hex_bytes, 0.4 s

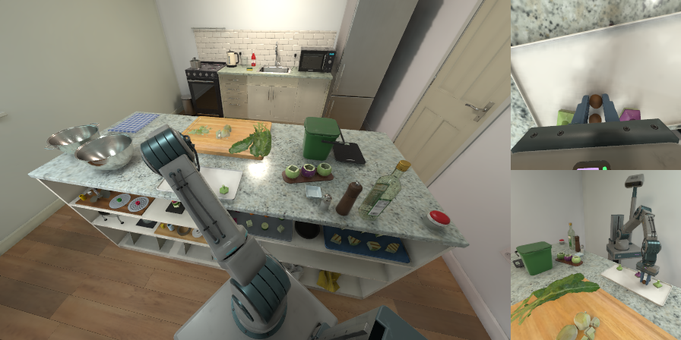R -344 616 626, 0 100 0, 97 0 -25, 24. Base. Head -45 42. Camera 638, 0 67 74, 100 0 0

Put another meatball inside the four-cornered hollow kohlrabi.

8C5A4B5EF7FC7FD7E5CA7800800800800800
